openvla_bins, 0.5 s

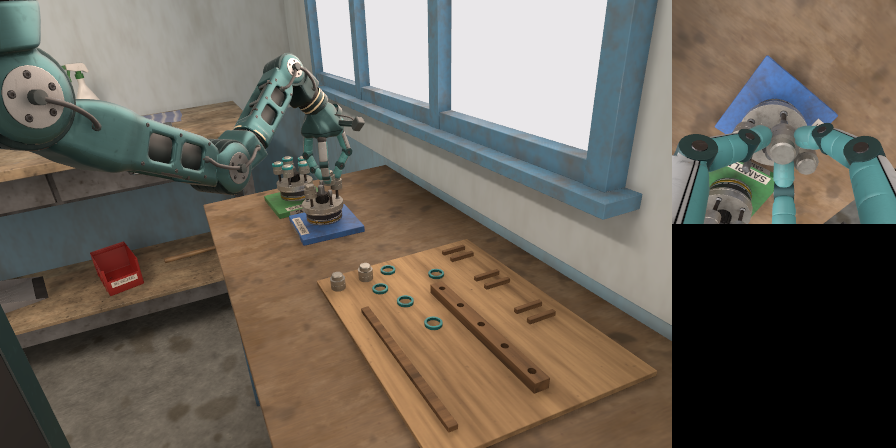R -18 -112 1066, 10 90 43, -89 27 -37, 22, tips 0 -21 152, 16 9 152, -16 9 152. Base. Camera 498, -10 -90 -43

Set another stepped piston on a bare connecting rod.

130 143 135 128 128 128 12 128 128 128 128 128 128 128 128 128 128 128 128
